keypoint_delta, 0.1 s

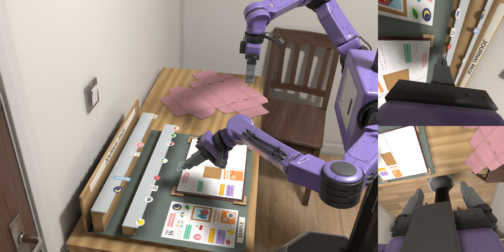R 233 634 1316, 0 100 0, 18 0 98, 94. L 18 799 1000, -70 71 12, -70 -71 12, 0. Base. Camera 919, 1 55 84, 100 -2 0

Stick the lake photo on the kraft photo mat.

R500500500 L542512544522524497518515497
